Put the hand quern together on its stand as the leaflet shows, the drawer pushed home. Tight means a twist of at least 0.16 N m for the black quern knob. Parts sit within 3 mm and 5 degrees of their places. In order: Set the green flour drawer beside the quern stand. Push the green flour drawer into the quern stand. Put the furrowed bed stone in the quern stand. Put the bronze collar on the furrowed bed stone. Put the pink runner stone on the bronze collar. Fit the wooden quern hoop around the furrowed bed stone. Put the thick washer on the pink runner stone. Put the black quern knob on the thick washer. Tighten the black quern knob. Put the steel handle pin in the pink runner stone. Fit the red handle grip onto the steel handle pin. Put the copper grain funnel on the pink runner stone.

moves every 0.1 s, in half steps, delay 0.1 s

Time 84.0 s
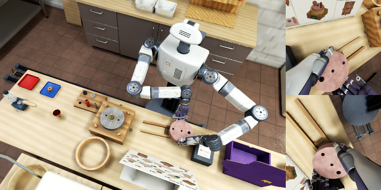C558 R574789378505537407498593537031t555604574i526644596m504656599r481645598l460623585e497754419 L581790367475537590543422544030t556396574i526357598m504344599r481352593l460378585e676748377

R487470468 L491482543m502527523
R487470468m501469525 L489484544m502528523
R487470468i499484515 L489484544i500503502m501528523r504529524
R487472468r506488511 L489484544i500502502m501528524
R486472466 L491484543i500504503m501529524r505529524
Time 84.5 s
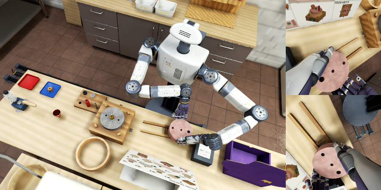C558 R573786378505537407498593537031t555604574i527644597m505656599r482645598l460623585e495752419 L579786368475537590543422544029t556396574i527357598m505345600r481352594l460378585e675748377

R486472466r506488511 L491484543i500503503
R489474467 L491486543m501528524
Lm500529524
R494482466i497484515 Li499503503
Rm499469525 L495496543m500531524
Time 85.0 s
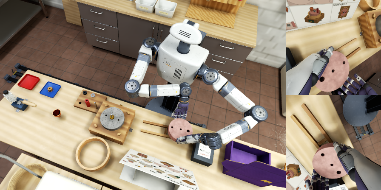C558 R572784378505537407498593537031t555604574i527644597m505656599r482645597l460623585e494751419 L578784368475537589543422545029t556396574i527358598m505345600r481352594l460378585e675748376

hold
hold
R492484467 L493498542i500502502r506529524
R487484468475506497500 L489498544
R485484467i497484514 L487496543r506530524
R483484468 L485496544i499501502
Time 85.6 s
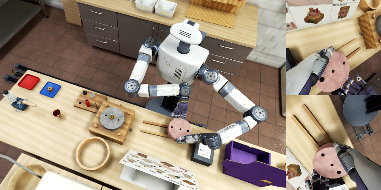C558 R571783378504537407498593537031t555604574i527644597m505656599r482645597l460623585e493751420 L577784368475537589543422545029t556396574i527358598m505345600r481353594l460378585e674749375

R481484469m499469525r506487512 L482496544
R479484469 L479496546
R477484470 L478494544i500501501
R474482469 L478494544522512498500m499530524
R474482469475506497500m498469525 L478494544r506530524e474512481
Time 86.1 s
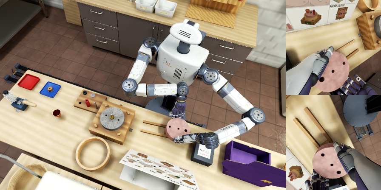C558 R567783379504537407499593537030t555604574i527643597m505656599r482645597l460623585e489751421 L573784368475537590543421544029t556396574i527358598m505345600r482353594l460378585e671751373

R477482470r506488512 L476496545i499500500e475512482
R477484470 L478496544
R477484470 L479496546
R477482470 L479494546i500500499r507530524
R477482470477506497500 L478494544
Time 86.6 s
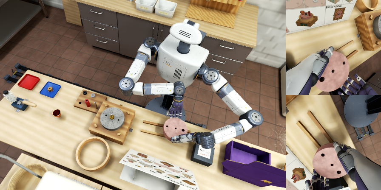C558 R562783379504536407499593536031t555604574i527643597m505656599r482645597l460623585e485751423 L568783369476537590543421544029t556396574i526357598m505345600r482353594l460378585e667752370

R477482470 L478494544
R477484470r506488511 L478496544i500499500
R477482470 L478496544521510499500
R477482470 L478494544m498530524
R477482470475506497500i497485513 L478494544
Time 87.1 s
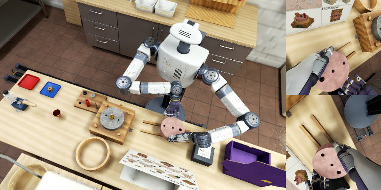C558 R557783380504537407500593537030t555604574i527643597m504655599r482645598l460623585e480750425 L564783369477537590542421544030t556396574i526356597m505345600r482353594l460378585e663754368

R475482471 L479494546523510500500
R477482470 L479494546
R477480470476506498500r507488511e479504512 L478494544
R477480470 L478496544522512501500
R477482470 L478496544m497530524
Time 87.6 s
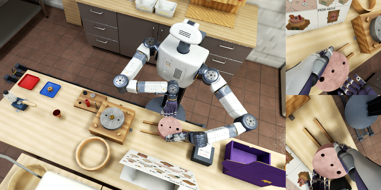C558 R553782381504537407501593537030t555604574i527643597m505656599r482644598l460623585e476751428 L559782370477537590542420543030t556396574i526356597m505345600r482353594l460378585e659755365

R474482469476506498500 L479494546521510499500
R475482471r507489511 L479492546
R475480471 L479494546
R477482470476506498500 L478494544
R477482470 L478494544
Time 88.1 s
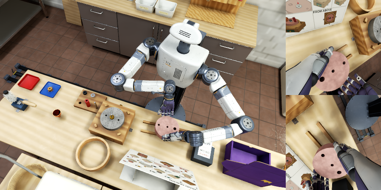C558 R548782381503537407502593537030t555604574i527643597m505656599r482645597l460623585e471751431 L554782370478537590542420543030t556396574i526356597m505345600r482353594l460378585e654757363

R477482470 L478494544523510500500
R475480471476506498500 L477494547
R475480471r507488511 L477494547521512499500
R475480471475506497500i497486513 L477494547
R477480470 L478494544
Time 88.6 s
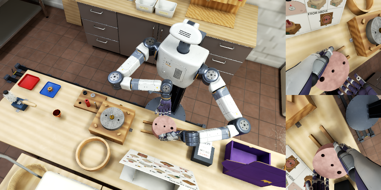C558 R543782382503537407503593537030t555604574i527643597m505656599r482645598l460623585e467750435 L549782371479537590541420543030t556396574i526356597m505345600r482353594l460378585e649758361

R477480470 L480494545
R481480469476506498500m497469525 L482494544
Lm497531524
hold
Lr507530524
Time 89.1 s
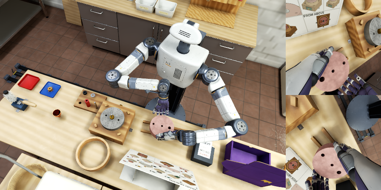C558 R540781382503537407503593537030t555604574i527643597m504656599r482645597l460623585e464750437 L546781371480537591541419542030t556396574i526356597m505345600r482353594l460378585e646758360

hold
R495480468
R495478468 L497490542
R494474471 L498486539
R496470470i497486513 L498482539
R497468472 L498480539
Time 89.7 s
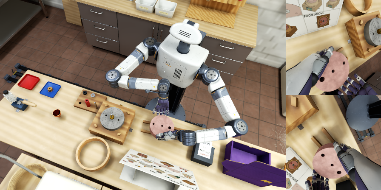C558 R540780383503537407503593537030t555604574i527643597m504655599r482645598l460623585e464750437 L546780371480537591541419542030t556396574i526356597m505346601r482353595l460378585e646758360

R497464472i497487513 L498476539521510499500
R495460473 L497474537m496530523
R494458471477506497500 L497472537
R494458471i497486513 L495470538
R494460471i497485513r507489510 L495470538r508529523
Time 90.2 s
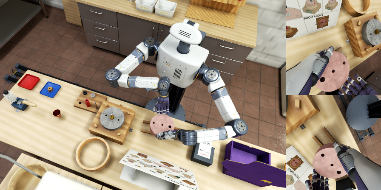C558 R540775383503537407504593537030t555604574i527643598m504655600r482644598l460623585e464747437 L546776371480537591541419541029t556396574i526356597m504346601r481354595l460378585e645756359

R495460473 L495470538m497530523
R494460471i497486512r507490510 L495470538
R492460472i497488511 L495470538522510501500
R492460472i497489510 L493470539
R491460473 L492470537m498530523
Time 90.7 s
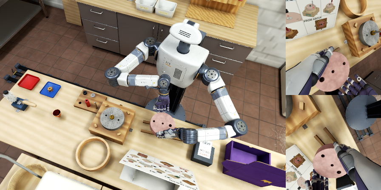C558 R539770383503537407504593537030t555604574i525642598m504655600r484645598l460623585e464743437 L545770371481536591541418541029t556396574i526356597m504346601r482354595l460378585e643755358

R491460473478508499500i499489510r504490510 L491470538r509529523
R488460472 L491470538
R489462474m499469524r503490509 L491470538
R486462473i500489510 L491472538
R486462473 L489472540519510500500
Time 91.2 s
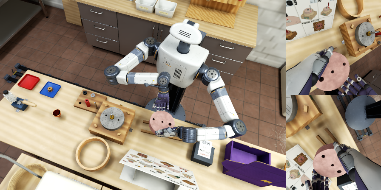C558 R537763383502537407504593537030t555604574i525643598m503655600r484645598l460623585e463740437 L543764371481535592541418540029t556396574i526356597m505346602r483354596l460378585e640753356

R486462473i500490510r502490509 L489472540r507529522
R484464474i500490510r502490510 L488472538
R484464474477506497500i501490510m500469524 L486474539
R483464475r502489511 L484472540
R481464476r501490510 L484474540r506528522
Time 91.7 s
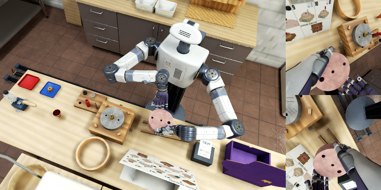C558 R535759383502537407505593537030t555604574i526643597m504655599r484645597l460623585e461737439 L540759371482536592541418540029t556396574i526356597m505347602r483354596l460378585e636751355

R480466475i501490510 L484474540
R480466475477508500500e489504509 L483474541519510500500
R481468476i501490509r500490510e492502510 L483474541m496529522
R479468477r500489511 L482476539e474502495
R478470476i502490509 L480480540e474502495
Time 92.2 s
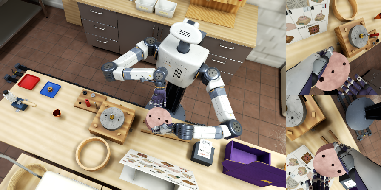C558 R531754384501537407505593537030t555604574i526643597m504656599r484645597l460623585e459736441 L537755372483536592541418540029t556396574i526356597m505347602r483354596l460378585e631749354

R476468475r500489511 L480476540
R477472477i502490510m501469525 L481480542
R477472477 L478478541519510500500m497529522
R477472477477508497500 L478480541
R477472477i501491509r499488512 L478480541
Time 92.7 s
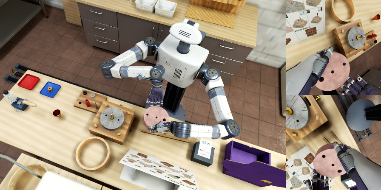C558 R526751385501537407505593537030t555604574i527643597m504656599r483646597l460623585e456734445 L532751372483536592541418539029t556396574i526356597m504347602r482354596l460378585e625746352

R475474478 L478482541
R475474478 L478482541m498529522
R476476480 L478482541
R475476478 L478482541r506528522
R475478478r500487512 L477484542519510500500
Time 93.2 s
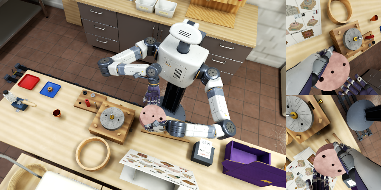C558 R520748385500537407506593537030t555604574i527643597m504656599r483646597l460623585e453734449 L526749373484535592541418539029t556396574i526356597m504347602r482354596l460378585e620745352

R473478479 L477484542m498528522
R473478479477508500500m501469525 L477484542
R475478478i500491509 L478484541
R475478478m502469525 L478486541
R473478479 L477486542
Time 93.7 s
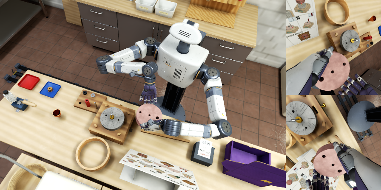C558 R514747386499537407506593537030t555604574i527643597m504656599r482645597l460623585e450734454 L520748374485535592541417539029t556396574i526356597m504346602r482354596l460378585e613744352

R473480479 L477486542
R473482479i500492508r500487513 L475486543
R473482479 L477486542
R473482479 L478486544519510500500
R474480481 L478488544m498529522
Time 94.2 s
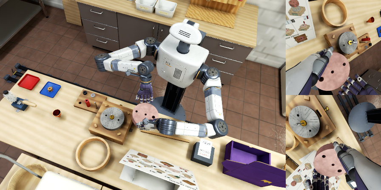C558 R508746387499537407507593537030t555604574i527643597m504656599r482646597l460623585e447735459 L514747375485535592541417538029t556396574i526356597m504346602r482354596l460378585e608743352

R473482479478508499500 L475488543
R473482479r499486513 L475488543
R473484479 L477488542
R473484479 L478488544
R473484479i500493508r500486513 L478488544
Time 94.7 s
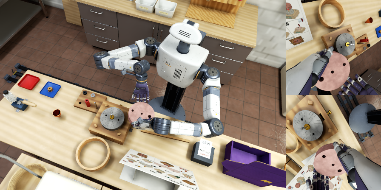C558 R502746388498538407507592537030t555604574i527643597m504656599r482645597l460623585e444736464 L508747376486535593541417538029t556396574i526356597m504347602r482354596l460378585e602742353

R471484480m502469525 L476488545
R471484480 L476488545517510501500
R471484480i500491508 L476488545m498528522
R474482481i500491509 L475488543
R474484481i500492508r500485513 L476488545
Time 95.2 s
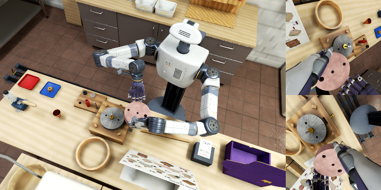C558 R496746389498537407507593537030t555604574i527643598m504656599r482645597l460623585e442737470 L502747377486536592542417538029t556396574i526356597m504347602r482354596l460378585e595741354

R476484480478508502500i500493507m502469525 L478488544
R474484481r501486513 L478488544
R473484479r501485513 L478488544
R473484479i500493506r501485514 L478488544
R474484481m502469525 L476488545519510500500
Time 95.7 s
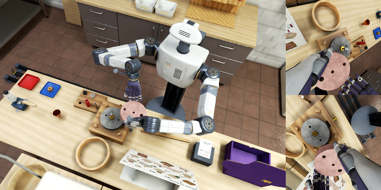C558 R490745390497538407507593537030t555604574i527643598m504656599r482645597l460623585e440738474 L496747377486535593542417538029t556396574i526356597m504346602r482354596l460378585e590740355

R474484481477506500500i500494506 L476488545
R474484481 L476488545
R474482481 L478488544m498529522
R476482480i499493507 L479486546
R476484480i499494507 L479486546
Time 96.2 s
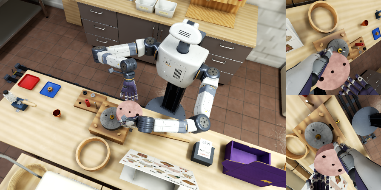C558 R484745391497537407508593537030t555604574i527643597m504656599r482645597l460623585e439739479 L490747378487535593542417537029t556396574i526356597m504347602r482354596l460378585e584739358

R474484481r502485515 L479486546
R474484481i499494506 L477486547
R479484480i499494506r502484515 L480486545e472502512
R488484479r501486514 L489486544
R495482477478506502500r501486513 Lr505528522
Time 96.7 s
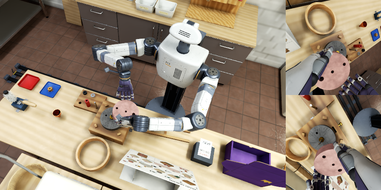C558 R478746392497537407508593537030t555604574i527643598m505656599r482646597l460623585e438740483 L484747379487535593542417537029t556396574i526356597m504347602r482354596l460378585e579737360

hold
Ri499495505 Lm498528522
Rr502484514
hold
R495484477r502483515 L498486543
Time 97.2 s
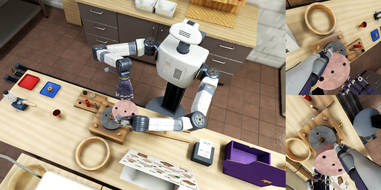C558 R478746391496537407508593537030t555604574i527643598m505656599r482645597l460623585e438739483 L485747379487535593542417537029t556396574i526356597m504347602r482354596l460378585e579737360

R494484478 L494486544
R489482478i498496505 L489486544517510501500
R486482478m501469525 L488486545
R480482479i498496505 L485486544
R479484480i498496504 L481488546
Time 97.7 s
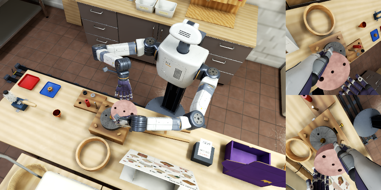C558 R476746392496537407508593537031t555604574i527643597m504656599r482645597l460623585e438740485 L482747379488535593542417537029t556396574i526356597m504347602r482354596l460378585e576736361

R477484481477506500500 L480488547
R477482481 L477486547r506528522
R475482482r502483516 L477486547
R476482480478506502500 L479486546
R476484480i499496504r503483516 L480486547519510500500
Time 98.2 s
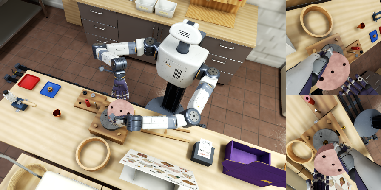C558 R471746393496537407508593536030t555604574i527643597m504656599r482645597l460623585e437740489 L477747380488535593542417537029t556396574i526356597m504347602r482354596l460378585e570735365

R476482480 L479486546m499528521
R477482481 L478486548
R477482481478506502500r503483515 L478486548517508501500
R477484481 L478486548
R476482480 L478486548e469492526
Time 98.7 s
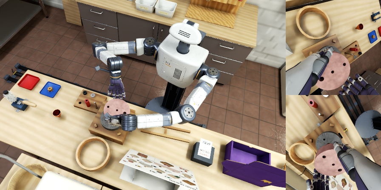C558 R465746394495537407508593537030t555604574i527643597m504656599r482645597l460623585e437741492 L471747381489535593542417536029t556396574i526356597m505347602r483355597l460378585e564732369

R476482480478506502500r503482515 L477486547m498527521e467490530
R476482480i499497504r503482516 L478486548e465490531
R477484481478506502500 L478488548519510500500e460494538
R477486481 L478490548e461496540
R481492481478506502500i499497503 L482496548e470502532
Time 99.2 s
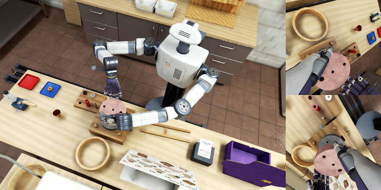C558 R459746394495537407509593537031t555604574i527643597m505656599r482645597l460623585e437741496 L465747381489535593543417536029t556396574i526356597m505347602r483355597l460378585e557728376

R486502481 L490506548r505528521e479508520
R493498476i499498502 L495500545m498526521
Ri499497503 L499494545
Rr503481517 Lr505527521
hold
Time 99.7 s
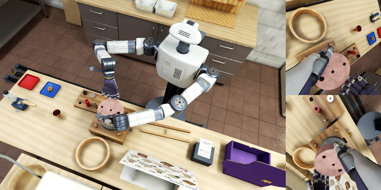C558 R456749395495537407509593537030t555604574i527643597m505656599r482645597l460623585e437742498 L462750382489535593543417536029t556396574i526356597m505347602r483355597l460378585e555728378

hold
L502486546m498526520
Rm500469525
R500482477i498498502 L500488547r504527521
R498484478477506500500 L501488548515508498500
R496484479477506497500 L500490549514508496500
